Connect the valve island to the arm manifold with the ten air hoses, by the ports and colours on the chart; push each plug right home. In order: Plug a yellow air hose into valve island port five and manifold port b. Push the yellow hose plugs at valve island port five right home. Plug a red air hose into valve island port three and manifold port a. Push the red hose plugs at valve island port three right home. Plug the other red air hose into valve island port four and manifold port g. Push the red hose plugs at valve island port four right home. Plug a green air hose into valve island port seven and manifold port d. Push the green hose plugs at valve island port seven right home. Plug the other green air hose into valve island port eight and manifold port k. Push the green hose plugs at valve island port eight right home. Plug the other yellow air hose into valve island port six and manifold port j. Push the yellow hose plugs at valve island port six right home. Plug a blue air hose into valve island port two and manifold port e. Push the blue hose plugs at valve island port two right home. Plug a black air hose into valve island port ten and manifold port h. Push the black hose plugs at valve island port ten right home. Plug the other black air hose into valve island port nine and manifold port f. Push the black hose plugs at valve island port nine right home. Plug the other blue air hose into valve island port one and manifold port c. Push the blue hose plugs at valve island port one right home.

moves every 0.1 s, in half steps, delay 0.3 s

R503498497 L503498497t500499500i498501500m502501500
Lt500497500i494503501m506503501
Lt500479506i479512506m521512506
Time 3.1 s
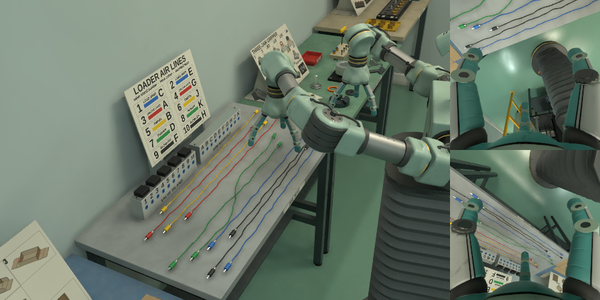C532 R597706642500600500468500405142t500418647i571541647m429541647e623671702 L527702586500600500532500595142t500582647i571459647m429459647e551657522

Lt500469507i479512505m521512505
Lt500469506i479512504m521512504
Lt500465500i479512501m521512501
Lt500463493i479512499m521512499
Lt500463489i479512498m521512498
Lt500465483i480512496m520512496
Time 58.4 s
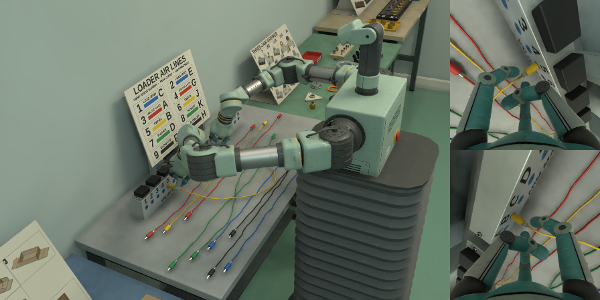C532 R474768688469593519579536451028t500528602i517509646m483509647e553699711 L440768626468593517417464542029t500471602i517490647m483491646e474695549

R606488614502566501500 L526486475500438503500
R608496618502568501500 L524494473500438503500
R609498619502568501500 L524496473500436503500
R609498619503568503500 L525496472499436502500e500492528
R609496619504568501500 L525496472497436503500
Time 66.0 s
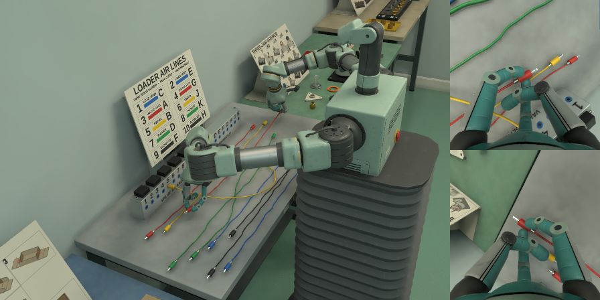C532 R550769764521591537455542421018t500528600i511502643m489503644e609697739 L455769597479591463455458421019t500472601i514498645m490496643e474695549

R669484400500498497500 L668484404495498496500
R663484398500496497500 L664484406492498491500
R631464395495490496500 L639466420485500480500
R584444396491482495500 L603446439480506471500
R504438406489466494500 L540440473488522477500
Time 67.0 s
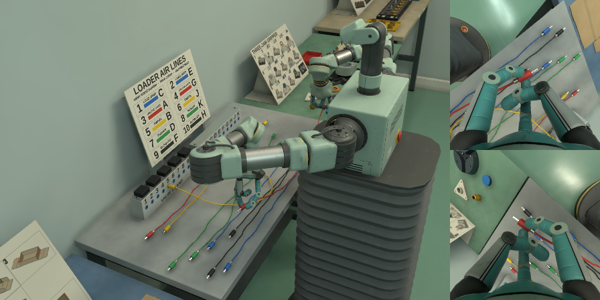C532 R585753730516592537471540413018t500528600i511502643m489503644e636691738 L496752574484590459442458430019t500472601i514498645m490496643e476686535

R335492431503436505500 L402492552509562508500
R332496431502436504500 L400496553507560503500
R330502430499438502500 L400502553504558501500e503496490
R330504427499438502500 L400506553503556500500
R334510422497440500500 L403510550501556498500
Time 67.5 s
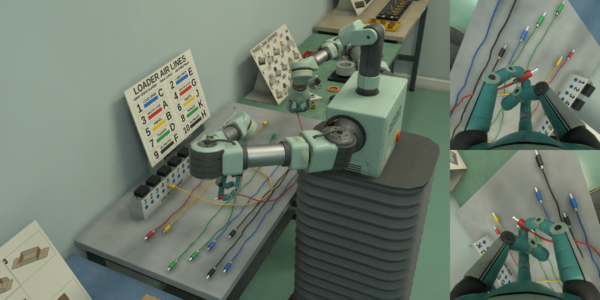C532 R554750718498591542508542409018t500528601i511502643m489503644e605687738 L478750584466592479420460456019t500472601i514498645m490496643e477682531

R336512419499440502500 L406514550501554498500
R339518416499442502500 L413520548501554498500
R341524410499442502500 L415526547501552498500
R346534404499444502500 L422536545501552498500
R350540399499446502500 L428544542501550498500
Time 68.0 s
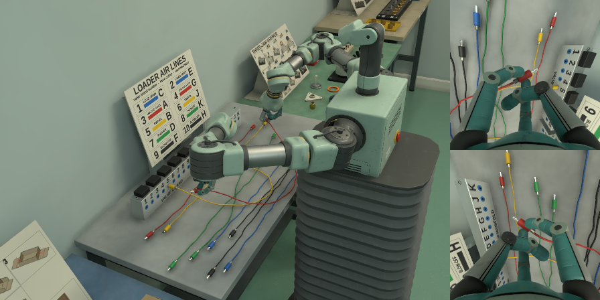C532 R521752704482591537542541419018t500528600i511502643m489503644e579689730 L459752595463593493408462487019t500472601i514498645m490496643e477683530

R355550396499448502500 L433552538500548500500
R360556400499452502500 L437560536500544500500
R377562416499458502500 L441566535500538500500
R395564438499466502500 L447568534502530501500
R420558471499476502500 L452558531502522501500
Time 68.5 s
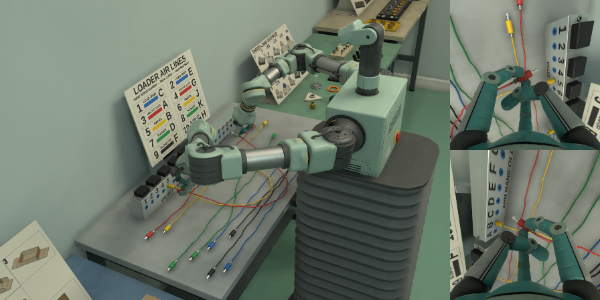C532 R491759686471592528568540439018t500528601i511502643m489503644e557696716 L444760603464593505408464517019t500472601i514498645m490496643e476689533

R441546496 L460546527
R464530509 L471526520
R480514512 L481512513
R491504508 L491502508
hold
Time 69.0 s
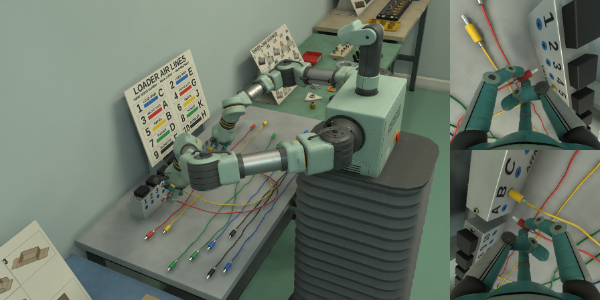C532 R473770677467592521579539452018t500528600i511502643m489503644e549704706 L434772609466593511413464532019t500472601i514498645m490496643e475696539

hold
hold
hold
hold
hold
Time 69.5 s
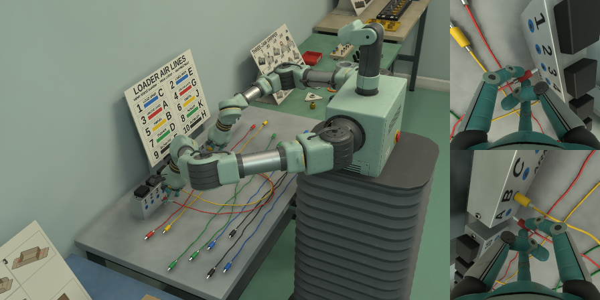C532 R471772678466592521579540453018t500528601i511502643m489503644e548705705 L432773611465593512413463533019t500472601i514498645m490496643e475697540

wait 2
R505498504 L503496503
hold
L505496504
hold
L504496501
hold
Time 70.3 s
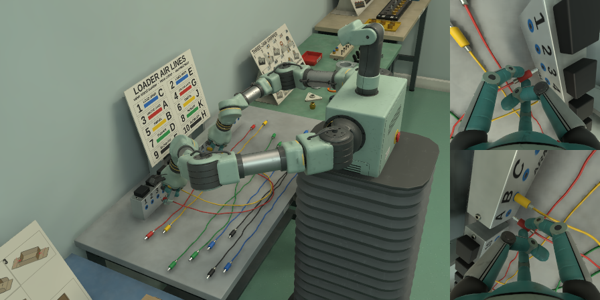C532 R471772678466592521578540452018t500528600i511502643m489503644e548705705 L432773611465593512413463533019t500472602i514498645m490496643e475697540

hold
R496498505 L496496505
R491498508 L492494509
R487498510 L488494511t500500501
R488498508t500500501 L488496511
R489498507 L488496508500502500500
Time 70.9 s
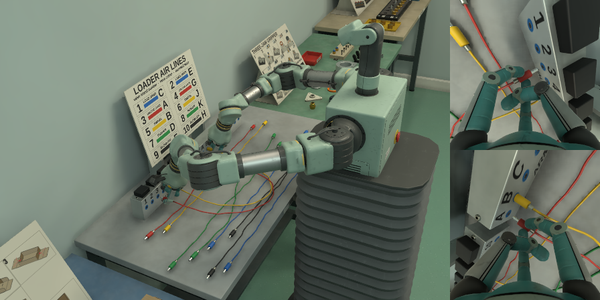C532 R470772679466592521578540452018t500528600i511502643m489503644e548705705 L432773611465593512413463533019t500472601i514498645m490496643e475697541

R489498507498500499500t500500502 L491496508
L493496505
hold
hold
R500496503
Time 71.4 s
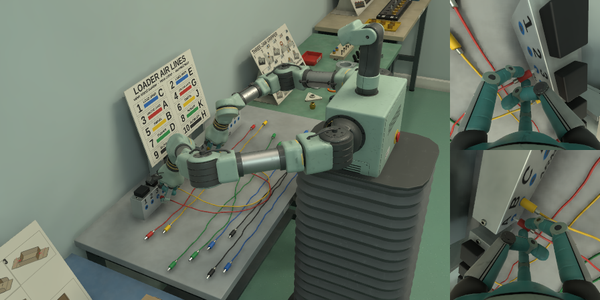C532 R468772680467592520579539452018t500528602i511502643m489503644e547705704 L429773613466593512413464533019t500472602i514498645m490496643e474697543

hold
hold
R496496505 L496496505e497498516
R491494508500502500500 L492494507500502500500e496496520
R490494510 L488492508
R488492511 L488492508
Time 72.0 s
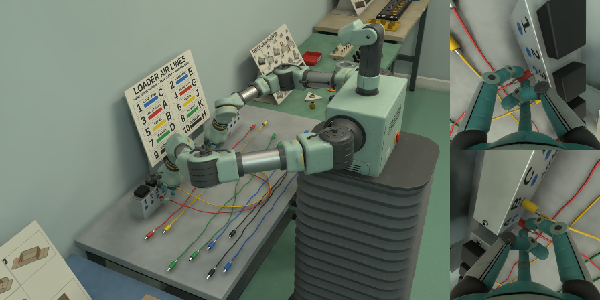C532 R467772680467592520579539452018t500529602i511503643m489503644e547705704 L429773613466593512413464533020t500471602i514497645m490495643e474697543

R491494508
L495496506500500500500
R500496503 L500496503
R506498499 L506498499
hold
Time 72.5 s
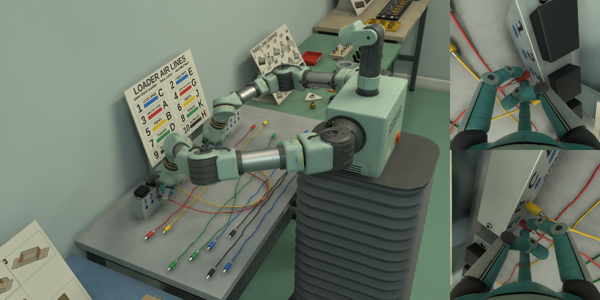C532 R466772681468592520579538452019t500528603i511505644m489505644e546705703 L427772614466593512413464534021t500471602i514495646m491493643e474697545

hold
hold
hold
hold
Li504498500m495497499
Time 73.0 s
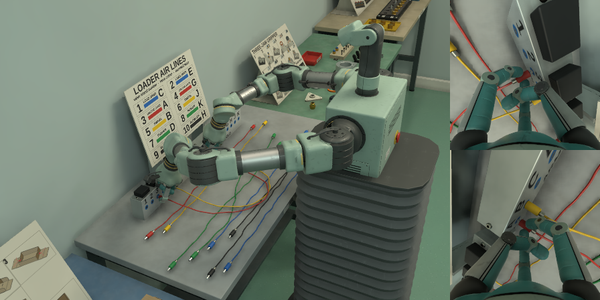C532 R466772681467592520578539452018t500529602i511503643m489504644e547705703 L428773614466593512413464534020t500471602i514496646m491494643e474697544

Lt500500499i507496500m492495499
Lt500500498i509494499m492495498
Li506496500m491495499
Li499498501m496498503
Lt500500501i496499502m500500504
Li495500501m503502503
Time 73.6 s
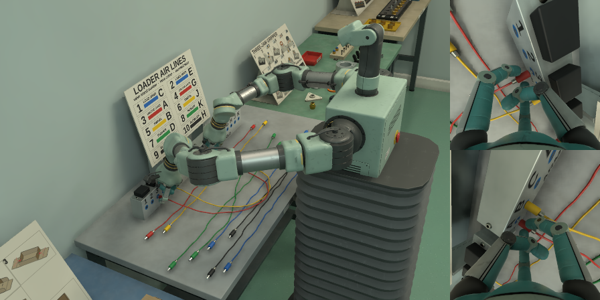C532 R466772681467592520578539452018t500528603i511503643m489504644e547705703 L427773614466593512413464534030t500472601i521492645m484490642e474696544

Lm503502502
Lt500500501i498500500
hold
hold
Ri508505499m492505499
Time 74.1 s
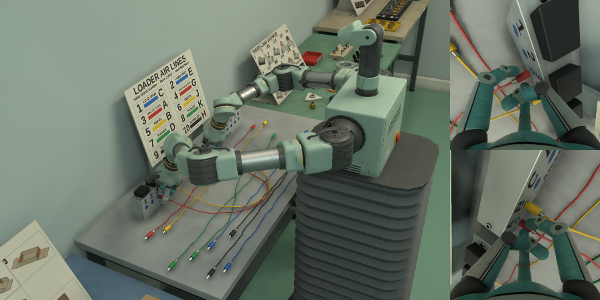C532 R466772681467592520578539452018t500529602i511503643m489504643e547705703 L428773614466593512413464534029t500471602i518491647m483490646e474696544

hold
Ri508505499m492505499
Rt500500498i508505501m492505501
Ri501502503m498502503
Ri498501503m501501503
Ri496500503m504499503
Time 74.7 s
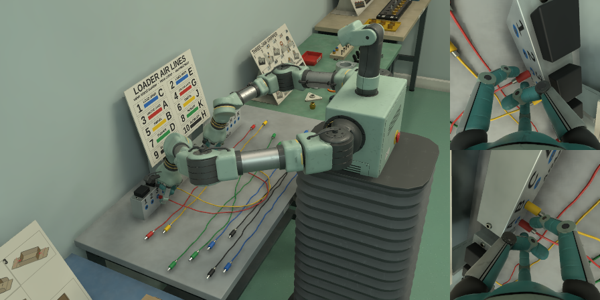C532 R466772681467592520578539452030t500528602i519508642m481509642e547705703 L428773614466593512413464534029t500471602i517491647m483490646e474696544

Rt500500501
hold
Rt500500502i499500501
Rt500500501
hold
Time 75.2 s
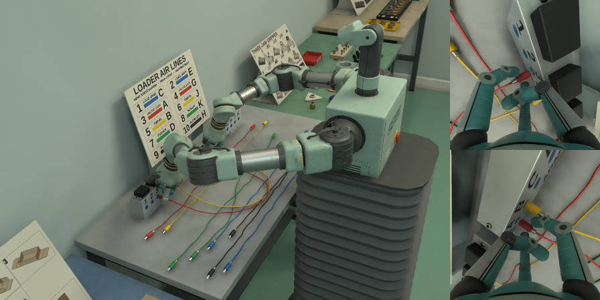C532 R466772681467592520578539452028t500529602i517509646m483509646e547705703 L428773614466593512413464534029t500471602i517491647m483490646e474697544

hold
R506498499500498500500 L507496498500504500500
R510500498 L509496495500508500500
R514500496500496497500 L515496491500514500500i499500500
R518500494498496496500 L519496487500520500500
R518500494498494496500 L519496487500520500500
R515500494 L517496488503518500500
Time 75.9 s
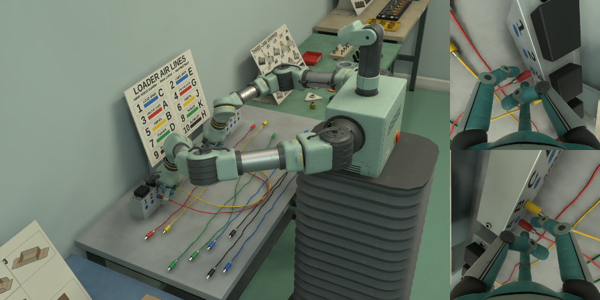C532 R466772681467592520579539452028t500529602i517510647m483509646e547705703 L428773614466593513414464535029t500471602i517491647m483490646e474696544

R511500496 L513496493
L509496495500508500500
R506498499 L507496498500504500500m500500501
hold
hold
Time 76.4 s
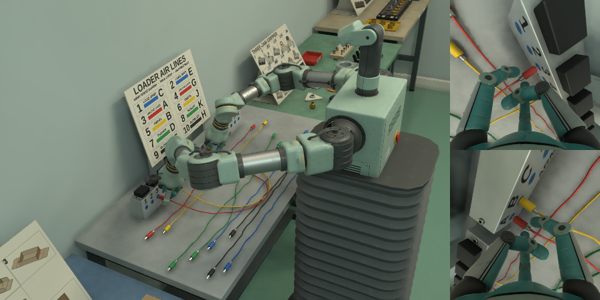C532 R469772680468593519581537454028t500529602i517510647m483509646e548705704 L431773611468593517418464545028t500471602i517491647m483490646e475696538

Li492505500m508505500
Li482510490m518511490
Li482510490m518511490
Li483510488m517510488
Li482507487m518507487
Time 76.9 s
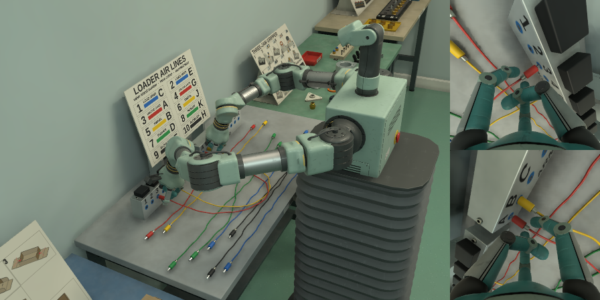C532 R469773679468593518581537454028t500529602i517510647m483509646e548705704 L431772611469593518419464546024t500472602i514493647m486492647e475696538

hold
Lt500500499i482505488m518505488
Lt500501498i482504488
hold
hold
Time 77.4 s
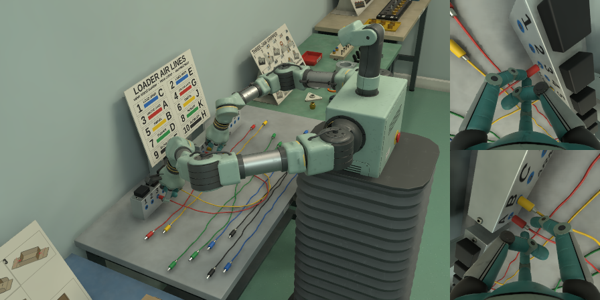C532 R469772679468593519581537454028t500529602i517510647m483509646e548705704 L431773611469593518419464546013t500472602i508499643m492499643e475696538

hold
Ri492495500m509495501
Ri482490490m518490490
Ri482490489m518490489
Ri483490488m518491488
Ri482493488m518494488
Ri481495488m520496488
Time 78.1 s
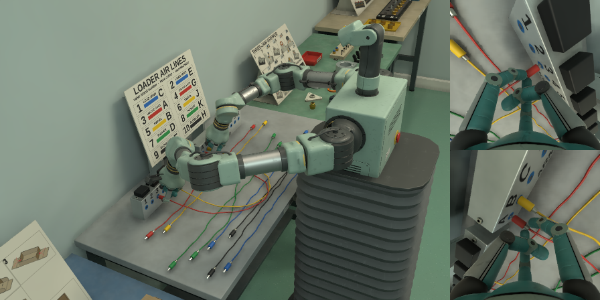C532 R469773679468593518581537454017t500529602i510505645m490504645e548705704 L431773611469593517419464546013t500472600i508499643m492499643e475696538

hold
Rt500500499m519497488
Rt500499498
hold
hold
hold
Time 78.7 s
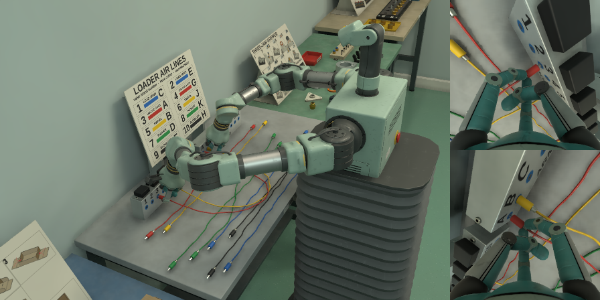C532 R469773679469593518581536454015t500528601i510502643m491502643e548706704 L431773611469593517419464546013t500472600i508499643m492499643e475696538

R495494506 L495494506
R490492510 L487492510
R483490512 L481490513
R477488515 L477488515
R476488517 L473488517
R472490519 L472490519
R472490519 L471490517
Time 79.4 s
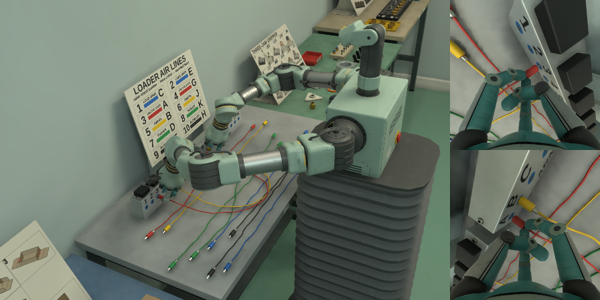C532 R468772680469593518581536454015t500527601i509504644m492505643e547705703 L430772612469594517418465546014t500473600i508496643m492496643e475696540

R472492519 L473490517
R478492518500500503500 Lt500499501i482511487m518511487
R484492513 L481492513t500499502i482512487m518512487
R498498506t500501501 L496498505
R513502497t500501502 L511502496
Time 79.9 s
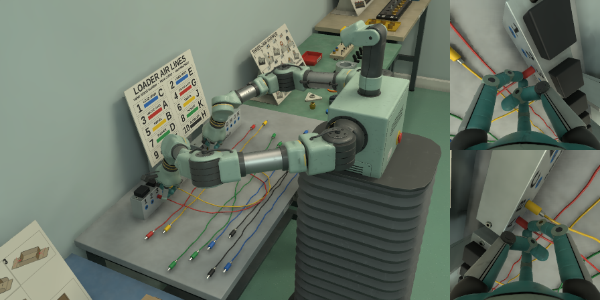C532 R466771681470594518581535454019t500528600i509510644m492510644e546705702 L428771613470594517418466546019t500472601i508491644m492491644e475697543

R521504494 L518504491
R522504492i482490488m518490488 L520504491t500500499i482511487
R518502494i482493489m518494488
Rt500500499i483497490m518497489
hold
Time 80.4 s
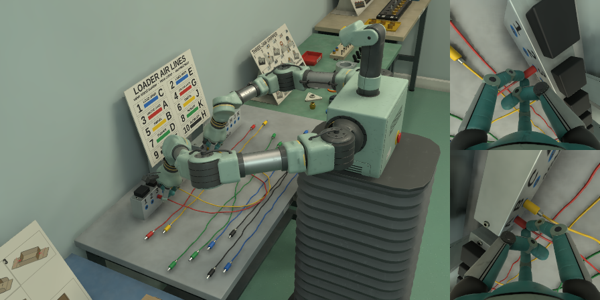C532 R467772680469593518581536454015t500528602i509504643m492504643e547705704 L430772612469594517418465546014t500471602i508497643m492497643e475697540

L506496499
hold
hold
hold
hold
L507494498
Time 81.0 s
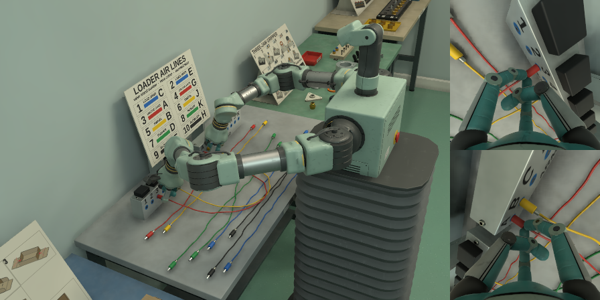C532 R468773680468593518581537454013t500529601i508502643m492503642e548705704 L430773612469593518419464546013t500471601i508500642m492500643e475697538

hold
hold
hold
hold
Li509495499m491495499
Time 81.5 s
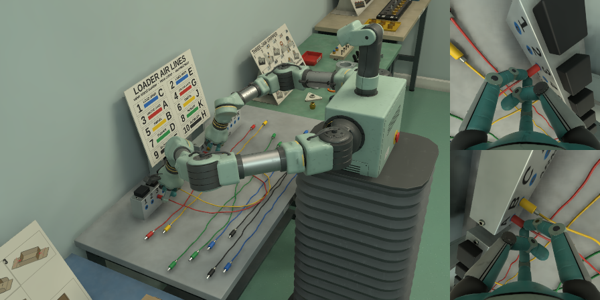C532 R468773680468593518581537454013t500528602i508502643m493503642e548705704 L430773612469593518419464546013t500471601i508501642m492501642e475697538

hold
Lt500500501
Li511492503m489492503
Li504494504m496494504
Li501496504m499495504
Lt500500499i498498503m502498503
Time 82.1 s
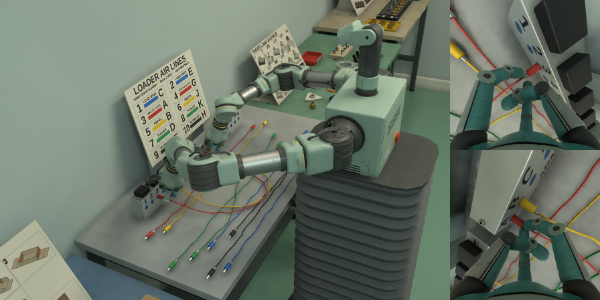C532 R468772680468593518581537454013t500529601i508501643m493502642e548705704 L431772611469593518419464546026t500471602i517496641m483496642e475696538

Lt500501498i497499502
Lm502500501
hold
hold
Lt500499501
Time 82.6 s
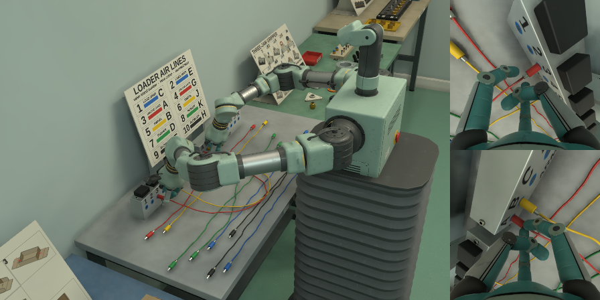C532 R468772680468593518581537454013t500528602i508502643m493502642e548705704 L431772611469593518419464546029t500472601i518490646m482491646e475696538

Lt500499502
L503496503
hold
hold
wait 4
Rt500499499i504504500m497503500
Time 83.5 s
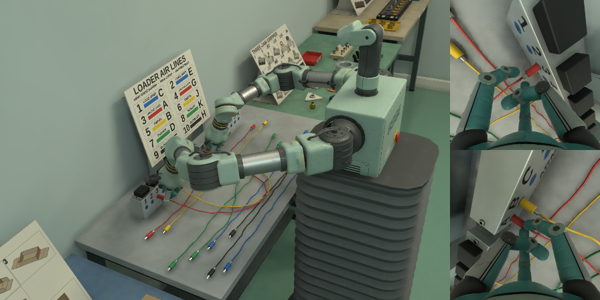C532 R468772680468593518581537454013t500528602i508502643m493502642e548705704 L431772612469593518419464546029t500471602i517490646m483491646e475696538

Ri508505499m492505499
Ri508505499
Rt500500501i509505499m491505499
Ri507505503m493504503
Rt500501502i503503505m497503505
Ri498501503m501501503
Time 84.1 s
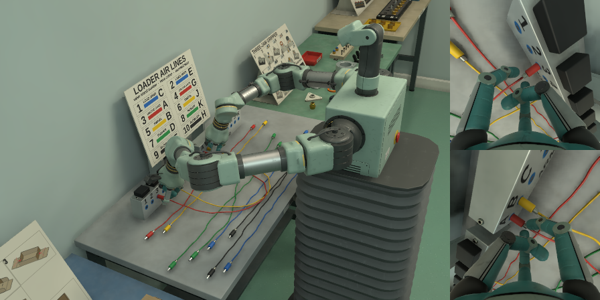C532 R469772680468593518581536454022t500528600i514506641m486506641e548705704 L431772612469593518419464546029t500471602i517490646m483491646e475696538

Ri498500503m502500503
Ri498500501
hold
hold
R507478498500502500500 L507476498500496500500
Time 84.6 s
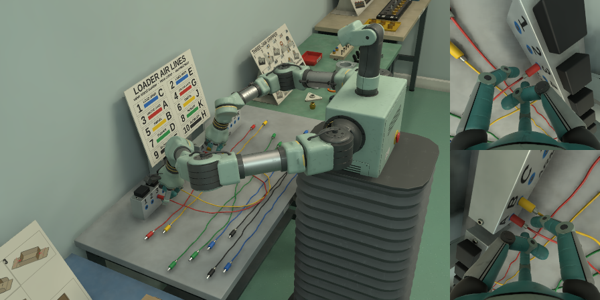C532 R469773680469593518581536454029t500529603i517509645m483510645e548705704 L431772612469593518419464546028t500471602i517490646m483491646e475697538

R513458500500510500500 L509458495500490500500
R529440518502526501500 L508440483500472503500
R546438545500546503500 L504438473500454503500
R560452572500562503500 L499450463500438503500
R567472593502572501500 L493470458500428503500
R571488603502576501500 L488486457500424503500
